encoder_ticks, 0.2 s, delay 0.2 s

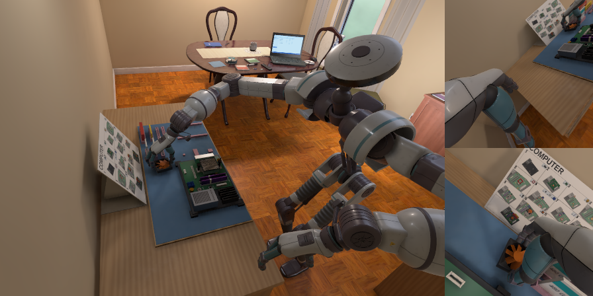R joints 95 56 -77 96 54 -55 39, 825 -302 56, 0 0 -100, 99 14 0, 74, tips 21 8 154, 34 103 155, 9 103 154. L joints 56 100 -29 129 85 -49 18, 558 415 236, -1 1 -100, -94 34 1, 119, tips 22 14 152, 30 -130 154, 6 -130 154. Torso joints 429. Base. Camera 918 674 949, -31 -72 -63, -94 33 9
3130,2686,1174,3142,2665,1425,2492,74,21,8,154,34,103,155,9,103,154,2685,3186,1716,3511,3020,1495,2254,119,22,14,152,30,-130,154,6,-130,154,429,0,0,2048

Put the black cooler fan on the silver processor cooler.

3173,2760,1163,3242,2908,1470,2136,59,23,39,151,33,86,154,9,87,151,2685,3185,1718,3511,3021,1493,2253,119,22,14,152,30,-130,154,6,-130,154,428,0,0,2048
